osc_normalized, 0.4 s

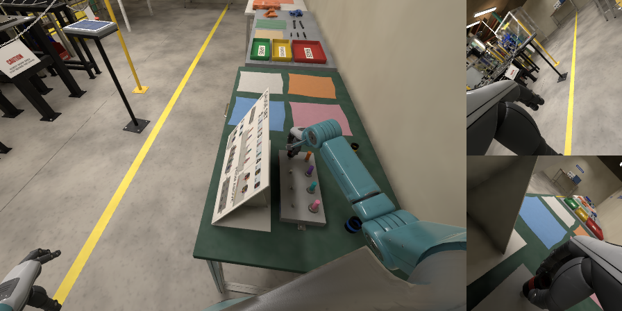R 514 -418 933, 6 -2 -100, 95 -30 6, 21, tips 16 29 124, 21 65 125, 4 65 125. L 332 333 952, 20 2 -98, -97 -10 -20, 96, tips 15 12 123, 21 -106 124, 4 -106 125. Base. Head -20 49. Camera 105 -27 1492, 62 -23 -75, -35 -94 0

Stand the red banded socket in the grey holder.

[0.002, -0.002, -0.052, 0.000, 0.000, 0.000, 0.88, 0.000, 0.000, 0.000, 0.000, 0.000, 0.000, 0.000, 0.000, 0.000, 0.000, 0.000, 0.000, 0.000, 0.000, 0.000, -1.00, 0.000, 0.000, 0.000, 0.000, 0.000, 0.000, 0.000, 0.000, 0.000, 0.000, 0.000, 0.000, 0.000, 0.000]
